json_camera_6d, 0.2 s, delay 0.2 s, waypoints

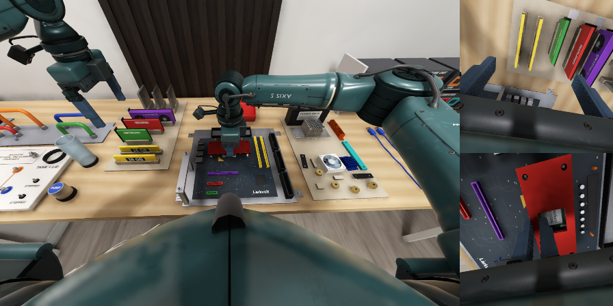R -1 -8 500, 0 65 76, -4 -76 65, 11. L -318 -119 407, 0 64 76, -3 -76 64, 110. Base. Head 0 50. Camera 427, 0 -64 -77
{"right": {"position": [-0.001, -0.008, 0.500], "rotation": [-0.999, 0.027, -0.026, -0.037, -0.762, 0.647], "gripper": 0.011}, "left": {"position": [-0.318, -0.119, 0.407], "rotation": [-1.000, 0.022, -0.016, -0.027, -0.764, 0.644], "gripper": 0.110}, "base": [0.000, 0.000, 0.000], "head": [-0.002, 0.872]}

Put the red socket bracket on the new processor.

{"right": {"position": [-0.002, -0.003, 0.506], "rotation": [-0.999, 0.026, -0.027, -0.038, -0.763, 0.645], "gripper": 0.007}, "left": {"position": [-0.318, -0.120, 0.408], "rotation": [-1.000, 0.022, -0.016, -0.027, -0.764, 0.644], "gripper": 0.110}, "base": [0.000, 0.000, 0.000], "head": [-0.002, 0.872]}
